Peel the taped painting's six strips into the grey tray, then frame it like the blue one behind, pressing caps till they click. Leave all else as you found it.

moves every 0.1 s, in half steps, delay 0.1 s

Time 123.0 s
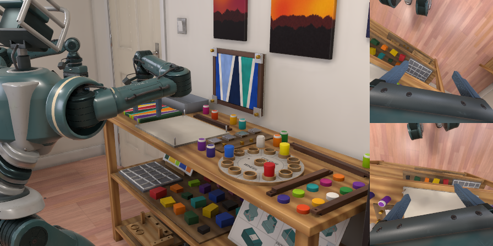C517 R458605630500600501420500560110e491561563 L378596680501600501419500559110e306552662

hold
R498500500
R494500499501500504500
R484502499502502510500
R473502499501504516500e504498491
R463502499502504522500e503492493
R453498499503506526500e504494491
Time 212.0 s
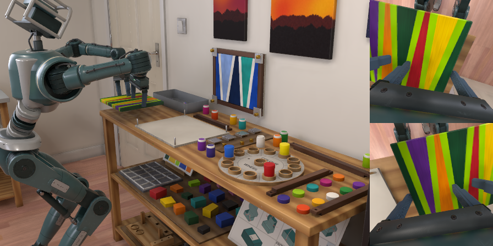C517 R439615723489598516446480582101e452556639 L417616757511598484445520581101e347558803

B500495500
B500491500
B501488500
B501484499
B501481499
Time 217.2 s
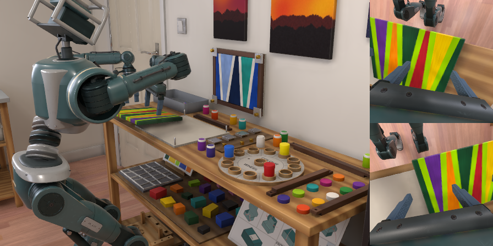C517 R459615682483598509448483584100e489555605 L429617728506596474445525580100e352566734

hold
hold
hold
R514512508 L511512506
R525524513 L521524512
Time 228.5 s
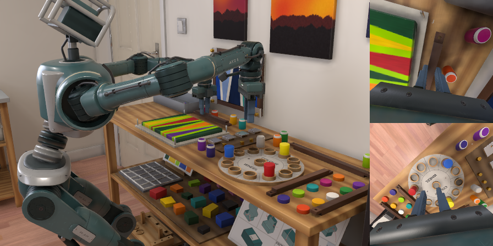C517 R547592556500600500488500599026e490548509 L518623703500600500584500554019e444565708

L478438502500482500500
L464456505500466500500
L453474507500450502500
L442490507500436502500
L436496506500430500500
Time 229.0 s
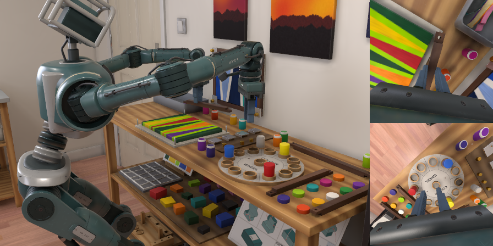C517 R547592556500600500488500599026e490549509 L508612704500600501558500581019e434560715

L434500507500428500500
L436500506498428502500e441498532
L440500506498430502500e446492525
L444500507500436500500
L458502504500454500500
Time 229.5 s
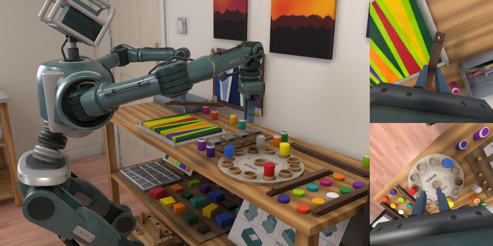C517 R547593556500600500488500599026e490549509 L491613706500600500498500600019e418560723

L474498503500470500500
L488500500500486502500
L496500501
hold
hold
B500499503
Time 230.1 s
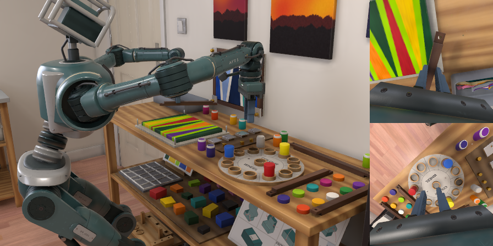C517 R547592556500600500488500599026e490549509 L487613706500600500484500599019e415560725

B500494510
B501487520
B501481530
B502476539
B503471546
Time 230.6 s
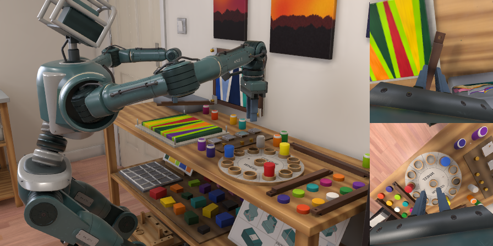C517 R550592560500600500483500599026e496549510 L483613706500600500479500598019e410560721

B503468552
B503466555
B503466555
B503466554
B503468551
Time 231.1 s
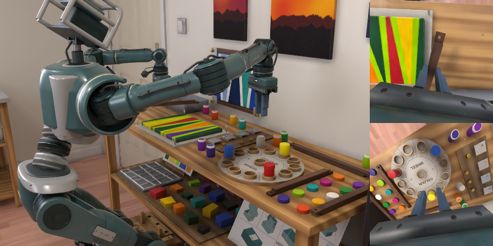C517 R562592577500600500462500593026e521549517 L465613705500600500459500591019e389560702

B503472545
B502477538
B501483529
B501489519
hold
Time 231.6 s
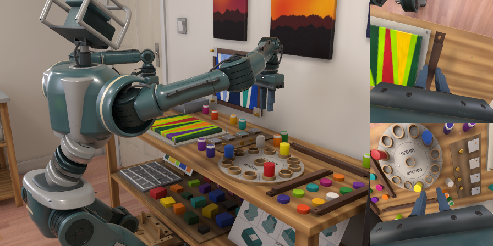C517 R568592589500600500450500587026e534549523 L454613702500600500447500585019e380560691

hold
hold
hold
hold
L504514497
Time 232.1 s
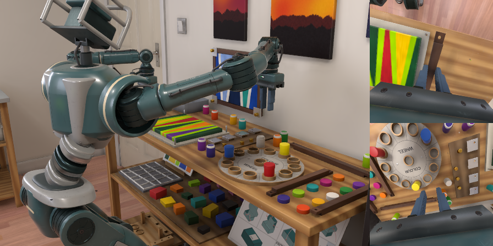C517 R568592590500600500449500586026e535549524 L453613702500600500446500584019e379560690

L505526495
L507534495
L507530495
L503518495
hold
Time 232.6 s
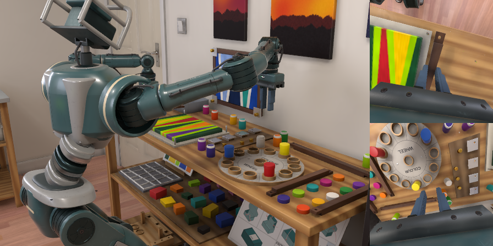C517 R568592590500600500449500586026e535549524 L454619701499600500446500584019e381563690

L500500500
hold
L502500498500500498500
L509500484501500496500
L515500473503500493500
L513500473503500495500
